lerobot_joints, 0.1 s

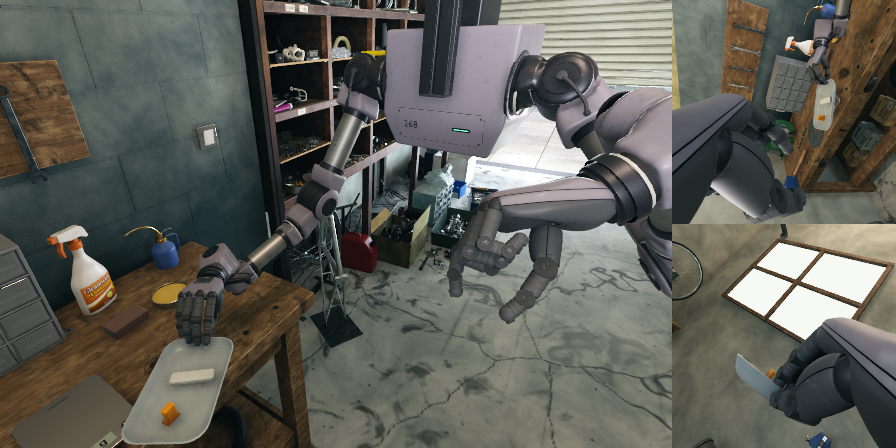R joints 21 10 49 -65 55 62, 631 -175 202, 59 54 -59, 38 46 80, 0, tips 16 42 124, 21 55 126, 5 54 126, -11 55 122, -29 50 110. L joints 27 43 126 76 -81 -55, 531 278 475, 63 -5 -77, -9 99 -14, 22, tips 15 -21 124, 23 -73 125, 5 -43 74, -11 -40 66, -27 -38 59. Torso joints 673. Base. Camera 837 353 709, -66 -58 -47, -65 76 -3
{"right_j1.pos": 20.9, "right_j2.pos": 9.9, "right_j3.pos": 49.1, "right_j4.pos": -65.1, "right_j5.pos": 54.9, "right_j6.pos": 61.7, "right_grip.pos": 0, "right_thumb_x.pos": 15.9, "right_thumb_y.pos": 42.1, "right_thumb_z.pos": 123.7, "right_index_x.pos": 21.1, "right_index_y.pos": 54.5, "right_index_z.pos": 125.8, "right_middle_x.pos": 5.0, "right_middle_y.pos": 54.4, "right_middle_z.pos": 125.6, "right_ring_x.pos": -11.4, "right_ring_y.pos": 54.5, "right_ring_z.pos": 121.6, "right_little_x.pos": -28.7, "right_little_y.pos": 50.0, "right_little_z.pos": 109.7, "left_j1.pos": 26.5, "left_j2.pos": 43.1, "left_j3.pos": 126.2, "left_j4.pos": 76.4, "left_j5.pos": -81.0, "left_j6.pos": -54.7, "left_grip.pos": 23, "left_thumb_x.pos": 14.6, "left_thumb_y.pos": -20.8, "left_thumb_z.pos": 124.1, "left_index_x.pos": 22.8, "left_index_y.pos": -72.7, "left_index_z.pos": 125.4, "left_middle_x.pos": 5.0, "left_middle_y.pos": -43.4, "left_middle_z.pos": 74.2, "left_ring_x.pos": -11.3, "left_ring_y.pos": -40.2, "left_ring_z.pos": 66.2, "left_little_x.pos": -27.1, "left_little_y.pos": -37.6, "left_little_z.pos": 59.3, "t1.pos": 673.1, "forward.pos": 0.0, "left.pos": 0.0, "turn_left.pos": 0.0}

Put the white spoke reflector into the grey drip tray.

{"right_j1.pos": 17.5, "right_j2.pos": 12.2, "right_j3.pos": 48.9, "right_j4.pos": -56.3, "right_j5.pos": 51.0, "right_j6.pos": 55.2, "right_grip.pos": 0, "right_thumb_x.pos": 19.4, "right_thumb_y.pos": 63.2, "right_thumb_z.pos": 114.7, "right_index_x.pos": 19.1, "right_index_y.pos": 33.3, "right_index_z.pos": 115.2, "right_middle_x.pos": 5.0, "right_middle_y.pos": 50.3, "right_middle_z.pos": 123.4, "right_ring_x.pos": -11.4, "right_ring_y.pos": 50.7, "right_ring_z.pos": 119.3, "right_little_x.pos": -28.7, "right_little_y.pos": 50.7, "right_little_z.pos": 109.7, "left_j1.pos": 26.5, "left_j2.pos": 43.1, "left_j3.pos": 126.3, "left_j4.pos": 76.4, "left_j5.pos": -81.0, "left_j6.pos": -54.7, "left_grip.pos": 23, "left_thumb_x.pos": 14.8, "left_thumb_y.pos": -21.0, "left_thumb_z.pos": 124.1, "left_index_x.pos": 22.1, "left_index_y.pos": -72.1, "left_index_z.pos": 125.3, "left_middle_x.pos": 5.0, "left_middle_y.pos": -43.9, "left_middle_z.pos": 74.3, "left_ring_x.pos": -11.3, "left_ring_y.pos": -40.2, "left_ring_z.pos": 66.3, "left_little_x.pos": -27.1, "left_little_y.pos": -37.6, "left_little_z.pos": 59.3, "t1.pos": 673.2, "forward.pos": -0.2, "left.pos": 0.0, "turn_left.pos": 0.0}
